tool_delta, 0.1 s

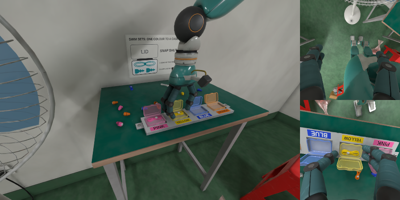R 99 214 294, 2 100 -8, -87 -2 -49, 59, tips 0 -39 145, 12 37 147, -12 38 146. L -227 -70 -103, 0 100 0, 70 0 71, 126, tips 0 75 145, 12 -74 147, -12 -74 147. Base. Head -45 31. Camera 247, 0 51 86, 100 0 0

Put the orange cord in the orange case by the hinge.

R501500486t500500500i500500500m500500500 B500500500
